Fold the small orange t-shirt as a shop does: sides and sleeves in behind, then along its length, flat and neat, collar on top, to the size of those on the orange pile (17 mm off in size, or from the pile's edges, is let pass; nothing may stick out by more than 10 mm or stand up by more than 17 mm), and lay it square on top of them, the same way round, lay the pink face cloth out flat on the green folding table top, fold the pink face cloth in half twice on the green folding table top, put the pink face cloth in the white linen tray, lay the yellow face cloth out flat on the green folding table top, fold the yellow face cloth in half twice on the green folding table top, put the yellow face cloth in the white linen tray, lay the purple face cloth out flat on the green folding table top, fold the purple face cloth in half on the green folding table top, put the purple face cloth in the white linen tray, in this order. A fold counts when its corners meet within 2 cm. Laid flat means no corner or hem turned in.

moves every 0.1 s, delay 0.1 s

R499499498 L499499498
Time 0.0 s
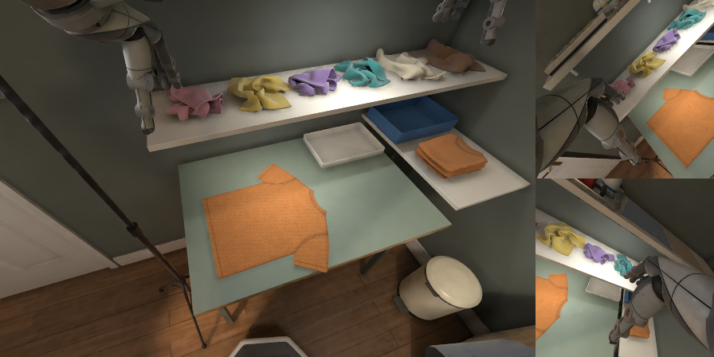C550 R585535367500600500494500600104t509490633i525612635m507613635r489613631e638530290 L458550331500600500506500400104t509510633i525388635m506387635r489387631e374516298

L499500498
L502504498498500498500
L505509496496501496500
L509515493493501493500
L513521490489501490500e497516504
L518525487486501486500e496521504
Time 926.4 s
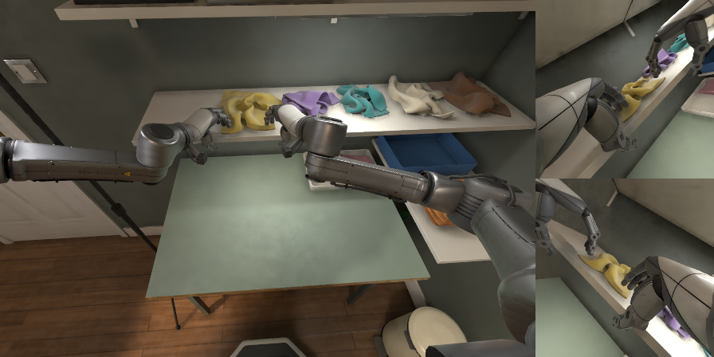C550 R505614393477587543459451577062t512512634i525590636m506590635r489590631e606594312 L463614389521586547466551421062t512488634i525410636m506410635r488409631e372556303

R500506508 L502506508e508505507
R499509504 L501509504e505509504
R500510501 L500509500e503510502
R500507499 L500506499e502508501
R500505498 L501505498e502507501
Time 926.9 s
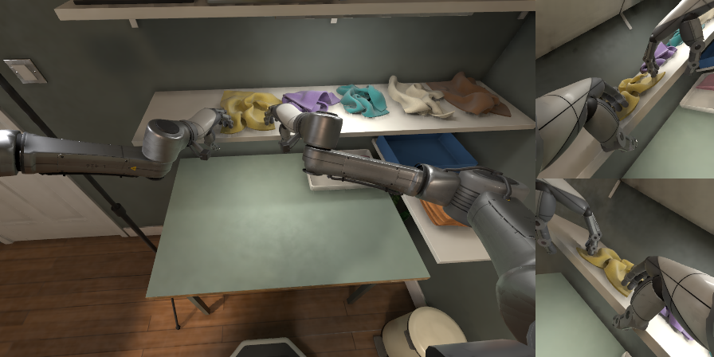C550 R505617396478589540458454578062t512512634i525590636m506590635r489590631e604594313 L464618392519588544465548420062t512488634i525410636m506410635r488409631e375556305

R501502496 L500503497501500499500e501507500
R502501494501500501500 L500501495502500499500
R502501493502500501500m500499500 L499501494502500499500i500501499
R502501492502500501500 L499501493502500499500
R502501491503500501500i500499500 L499501492503500499500i499502499
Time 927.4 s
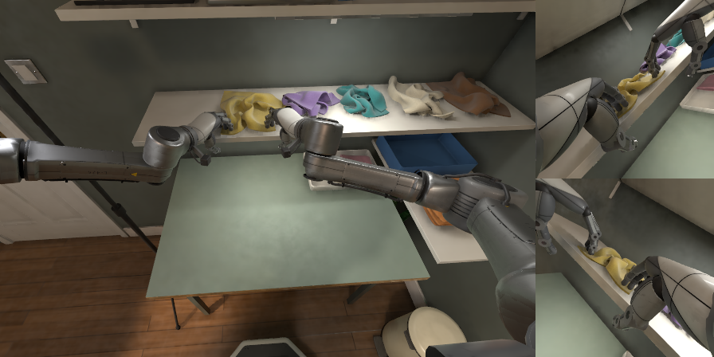C550 R505619395478588541458453578063t512512634i525591636m506591635r489590631e604597311 L464619391520587546466550421063t512488634i525409636m506409635r488409631e374559304

R502501491503500502500m500498500 L499501492503500499500i499502500
R502501492503500502500 L499501493503500499500m500502500
R502501493504500502500i500498500 L500502493504500498500
R502502493505500502500 L500502494504500498500
R502502493505500503500 L499502494504500498500
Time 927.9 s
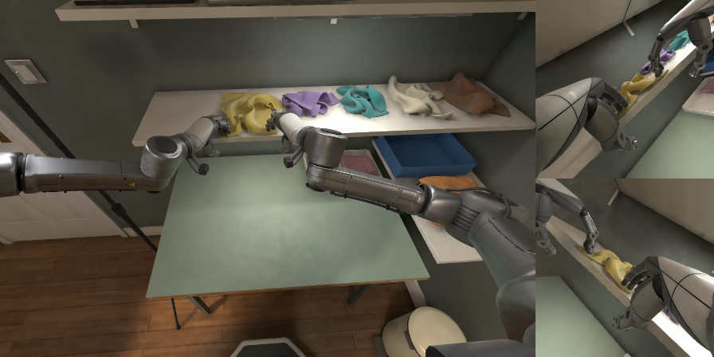C550 R506620391475585547460447574063t512511634i525590636m506590635r489590631e606602306 L463620388522583552467556424062t512489634i524410635m506410635r488409631e371565301

R502502493505500503500 L499502493505500498500m500502500
R501502493505500503500i501499499e500513489 L500502493505500498500i501502501
R501503494506500504500 L500502494505499498500
R501503495506500504500 L500502494505499498500
R502502495506500503500 L500502495505500497500
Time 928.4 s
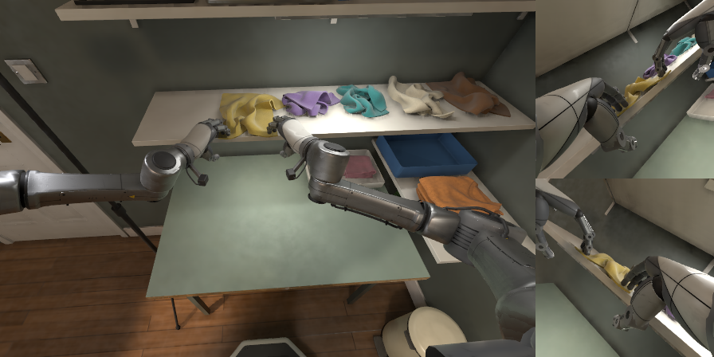C550 R506621388470578555463437569062t512511634i525589635m506590635r489590631e606610299 L462621386524577559470564429063t512489634i525409636m506410635r488409631e370572297

R502502496506500503500i499500501 L500503495505500498500
R501502496504500503500 L500502496504500499500
R501502497503500502500m500498499 L500501498503500499500i499502499
L501501499
R500500499501500500500 L501500499
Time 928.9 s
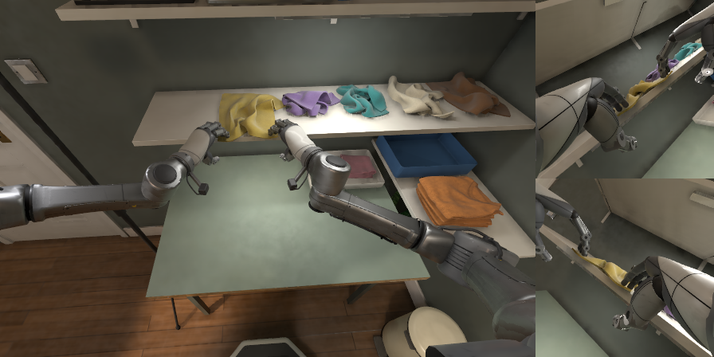C550 R507622387466571562466430563063t512511634i525590636m506590635r489590631e604618292 L462622384527571565473570434062t512489634i525411636m506410635r488409631e369578294

Li500499500e502498503
Rm500498500
hold
Li500501500
R501497499 L501498500501500499500t501496500i500504500m500504500r500504500
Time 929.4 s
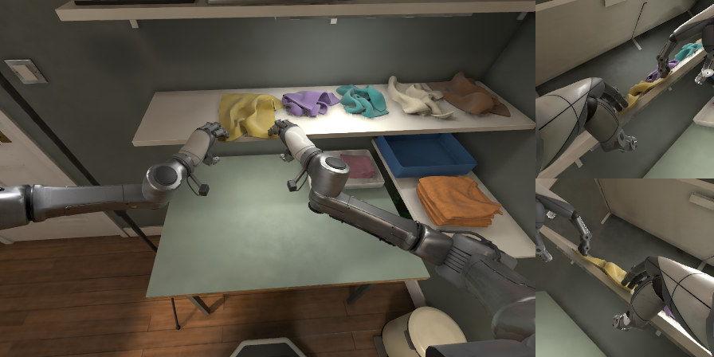C550 R507622387467570563466429562063t512511634i525590636m506590635r489590631e604619291 L462622384527571565473571435062t512489634i525410635m506410635r488409631e369578294

R501494500i500500499 L502496503503500498500t501495500i500505500m500505500r500505500
R500493502m500498501 L503495504504500498500t501495500i500505500m500505500r500505500
R500494504m500501501 L502496503504500499500t501496500i500505500m500505500r500505500
R500496505 L502496502505500498500t501496500i500505500m500505500r500505500
R500499505i500500501 L502496501505500498500t501496500i500505500m500505500r500505500
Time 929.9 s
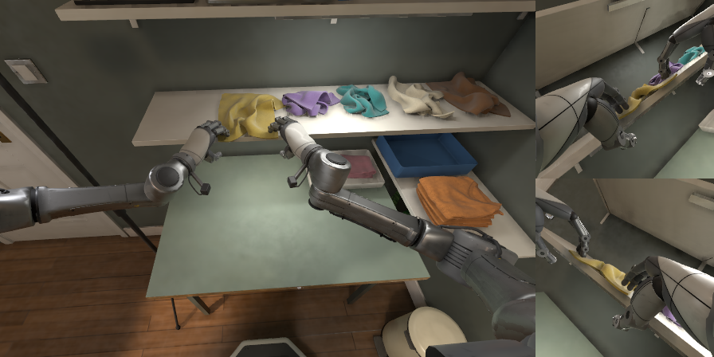C550 R507620389467571562466429562062t512511634i525590635m506589636r489590631e604617293 L463620386529566569475575439049t513482634i525418635m506417635r489416631e370580294

R500503504 L502496501505500498500t501496500i500504500m500505500r500505500
R500505501 L502495501505500498500t501496500i500504500m500505500r500505500
R500505499 L501496500505500498500t501496500i500504500m500505500r500505500
R500502498 L501496500505500498500t501496500i500504500m500505500r500504500
R501501496 L501496500504500498500t501496500i500504500m500505500r500504500
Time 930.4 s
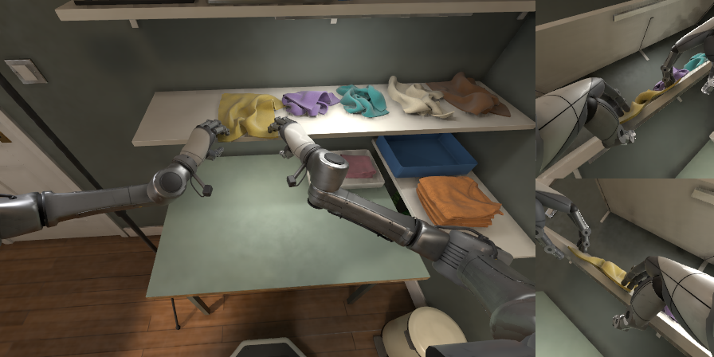C550 R506622390466571562466429562063t512511634i525590636m506590636r489590631e602618293 L464618387531558575478581446035t514476634i525425635m506425635r489424631e371585293

R501500494m500500499 L501498499504500498500i500504500m500505500r500504500
R501500494 L500499498505500498500t501497500i500504500m500505500r500504500e503504501
R500500493m500499499 L500499497505500498500t501497500i500504500m500505500r500504500
R500500494i500498499 L501499497503500499500t501496500i500504500m500505500r500504500
R501499495 Li500504500m500505500r500504500
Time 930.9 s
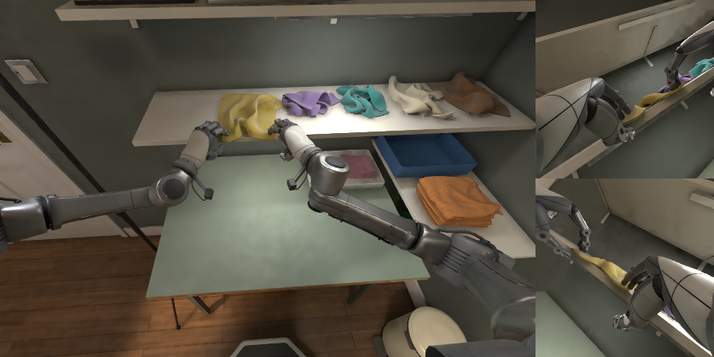C550 R507622388466570563466429562063t512511634i525591636m506591635r489590631e603619291 L464617387533551580481586453023t515471634i525431635m506433636r489431631e372587292

R501499496m500498500 Lt501496500i500505500m500505500r500504500
Lt501496500i500505500m500505500r500504500
Li500505500m500506500r500504500
Rm500498501 Lt501496501i500505500m500506500r500504500
Ri500499501 Li500505500m500506499r500505500
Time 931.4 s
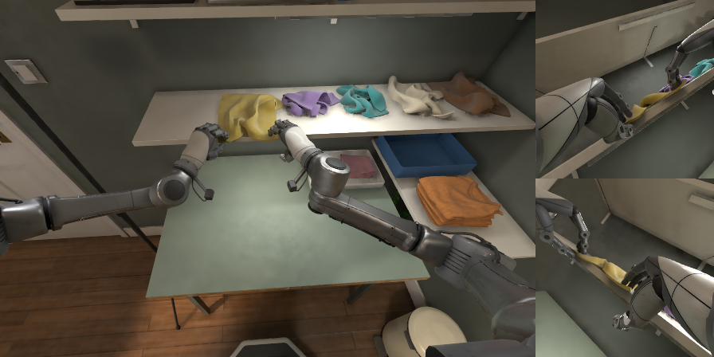C550 R507622387466570563466429562063t512511634i525590635m506591635r489590631e603620291 L464617387533550580481586453011t516466634i525437635m506440636r489436631e372588292

Lt501495500i500505500m500507499r500505500
L500500499t501494500i500505500m500507499r500505500
R500498500501500501500t501503500i500496500m500496500r500497500 Lt501494500i500506500m500502499r500505500
R498496503502500502500t501505500i500495500m500494500r500495500 L500501499500500500500t501494500i500507499r500505500
R497495504503500502500t501505500m500494499r500495500 Lt501492499r500505500
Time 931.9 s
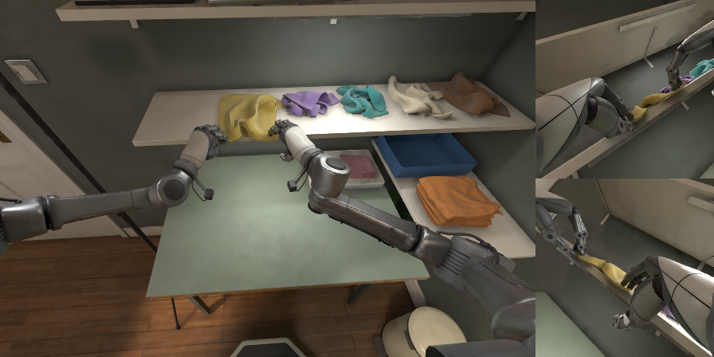C550 R507622387466570563467428561061t512512634i525589636m506589636r489590632e603620291 L464617387533550580481587454001t517461635i525443636m507444637r489444631e372587293

R498496503504500502500t501504500i500495499m500494499r500495500e492507498 Lt501494499i499504499m500503499
R499497502505500502500t501504500i500495500m500495500r500495500e492509495 Lt501491497i498506498m500505498
R499496502505500503500t501504500i500495500m500495500r500495500 Lt502487496i497509497m500506498
R499496502504500503500t501504500i500496500m500495500r500495500 Lt502484494i497510496m499507497
R499496501505500502500t501504500i500495500m500495500r500495500 Lt502484494
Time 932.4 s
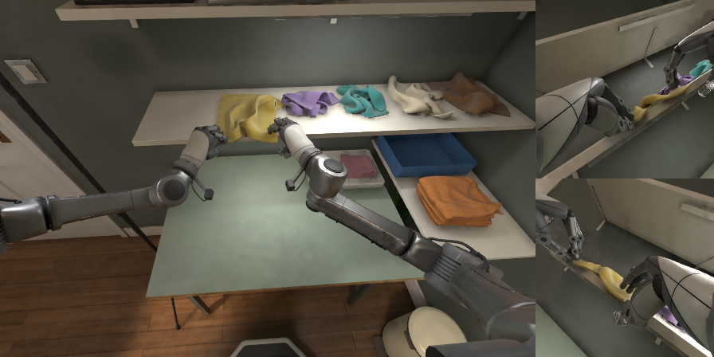C550 R505619390463563568470422555044t514520634i525580635m506579635r489580632e599624288 L464617387533550580481587454000t517460636i526445636m507444636r489447632e372587292

R499496500505500502500t501504500i500495500m500495500r500494500 Lt502484495
R499496501504500503500t501504500i500495500m500495500r500495500 Lt502484495
R499496500504500503500t501504500i500495500m500495500r500494500 Lt502484495
R500498499505500502500t501504500i500495500m500495500r500494500 Lt502484495
R500499498505500502500t501504500i500495500m500495500r500494500 Lt502485495
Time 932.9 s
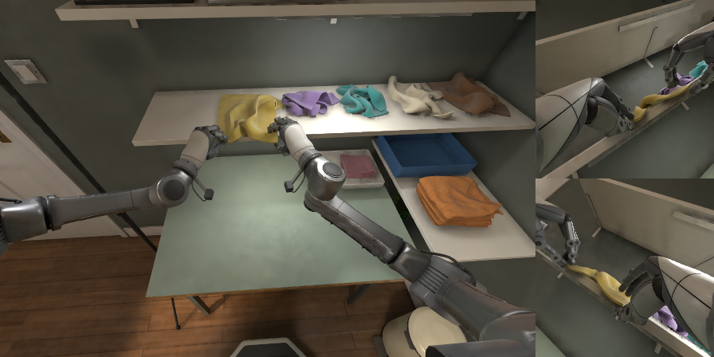C550 R505617390460556573474417550031t514525634i525573635m506572635r489573632e592631283 L464617387533550580481587454000t517459635i526444636m506444636r489447632e372587292

R500499497505500503500t501504500i500495500m500495500r500494500 Lt502485495
R501500497t501504500i500495500m500495500r500494500 Lt502485495
Rt501504500i500495500m500495500r500494500 Lt502485495
Rt501504500i500495500m500495500r500494500 Lt502485495
Rt501504500i500495500m500495500r500494500 Lt502485495
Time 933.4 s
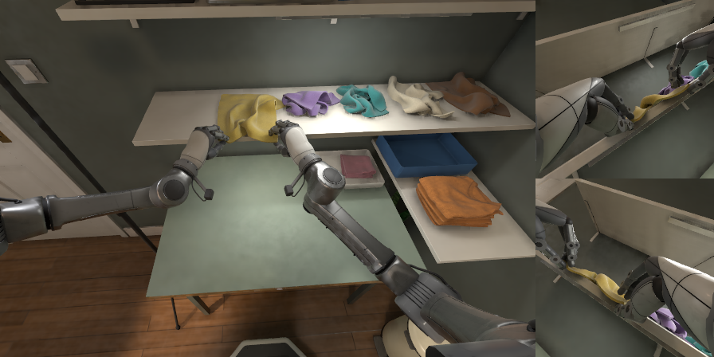C550 R505617390459550576476414544016t515532634i525564636m506563635r489562632e585637276 L464617387533550580481587454000t517459635i526444636m506444636r489447632e372587293

Rt501504501i500494500m500495500r500494500 Lt502485495
R501499499501500500500t501504501i500494500m500495500r500494500 Lt502485495
Rt501505500i500494500m500494500r500494499 Lt502485495
Rt501506499i500494499m500494499 Lt502485495
R500500500t501507500i500494499m500493499 Lt502485495
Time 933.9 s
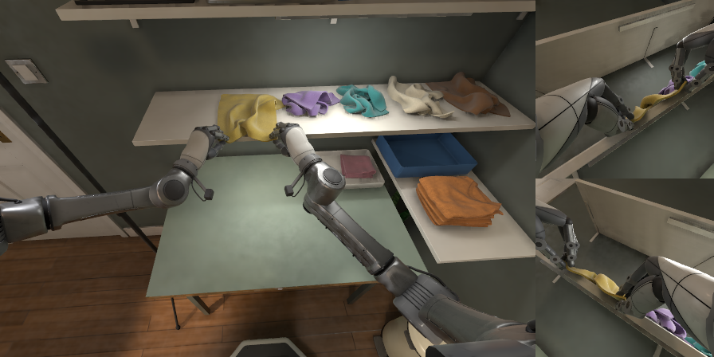C550 R505617390459550576476413544004t516537635i525556636m506558637r489552631e584637276 L464617387533550580481587454000t517459635i526444636m506445636r489448632e372587293

Rm500497499 Lt502485495
R500500498t501506498i499496499m500495498 L500501499t502485495
R501499495t502513496i498493498m500492497 L500500496t502485495
R501498492t502517494i497491496m499490496 L500498492t502485495
R502496489t502518495 L500496488t502484495
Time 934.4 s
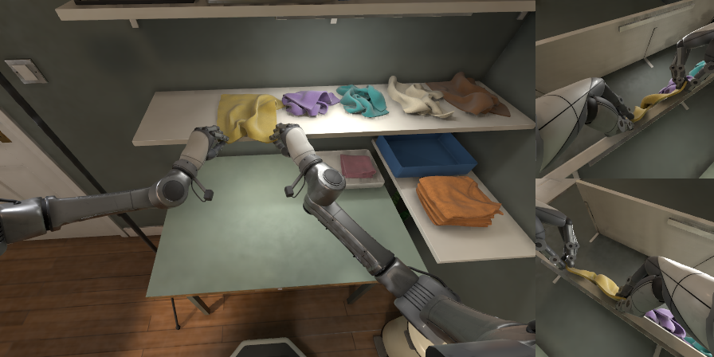C550 R505617389459550576476413544001t516537635i525552635m507556637r489551631e584637275 L464617386533550580481587454000t517459635i526444636m506445636r489448632e372587292

R503494487t502518495 L500494486t502484495
R503493485t502518494 L500493486t502485495
R505494486t502518494 L499493486500499500500t502485495
R505494487500501500500t502518494e511496498 L498494487500498500500t502485495e496497496
R505494488t502518495e510496499 L497494487t502485495
